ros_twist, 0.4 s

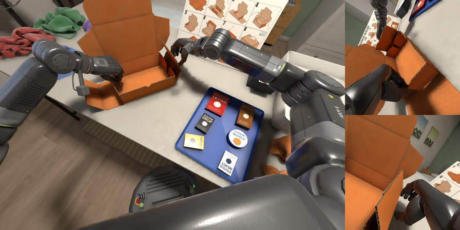R 636 -159 850, 21 32 -92, 92 25 30, 40, tips 15 19 124, 21 74 126, 4 74 125, -12 75 122, -27 77 109. L 577 120 831, 33 6 -94, -28 96 -4, 0, tips 15 -41 124, 20 -53 125, 3 -53 125, -13 -53 122, -27 -51 109. Base. Camera 144 -18 1245, 45 -14 -88, -22 -97 4

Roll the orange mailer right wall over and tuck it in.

right_twist: {linear: {x: -0.020, y: 0.044, z: 0.026}, angular: {x: -0.10, y: -0.41, z: 0.54}}
right_gripper: {position: 0.040}
right_thumb: {thumb_x: 0.000, thumb_y: 0.000, thumb_z: 0.000}
right_index: {index_x: 0.000, index_y: 0.000, index_z: 0.000}
right_middle: {middle_x: 0.000, middle_y: 0.000, middle_z: 0.000}
right_ring: {ring_x: 0.000, ring_y: 0.000, ring_z: 0.000}
right_little: {little_x: 0.000, little_y: 0.000, little_z: 0.000}
left_twist: {linear: {x: 0.000, y: 0.000, z: 0.000}, angular: {x: 0.00, y: 0.00, z: 0.00}}
left_gripper: {position: 0.000}
left_thumb: {thumb_x: 0.000, thumb_y: 0.000, thumb_z: 0.000}
left_index: {index_x: 0.000, index_y: 0.000, index_z: 0.000}
left_middle: {middle_x: 0.000, middle_y: 0.000, middle_z: 0.000}
left_ring: {ring_x: 0.000, ring_y: 0.000, ring_z: 0.000}
left_little: {little_x: -0.003, little_y: -0.003, little_z: 0.000}
cmd_vel: {linear: {x: 0.000, y: 0.000}, angular: {z: 0.000}}
